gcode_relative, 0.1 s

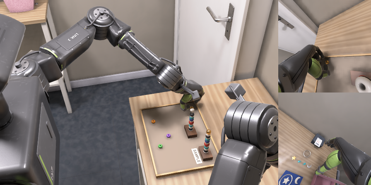R 573 -194 305, 0 0 -100, 100 0 0, 96, tips 15 -12 123, 21 106 124, 4 106 125, -13 107 122, -28 104 102. L 555 293 27, 0 0 -100, -87 -49 0, 14, tips 18 -27 106, 17 -67 108, 6 -43 74, -10 -40 66, -21 -39 59. Base. Camera 271 -485 853, 9 73 -67, 98 -17 -5

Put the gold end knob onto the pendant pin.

T2 G91 G1 X-0.4 Y0.2 Z-0.6 A0.0 B0.0 C0.0 S14.2
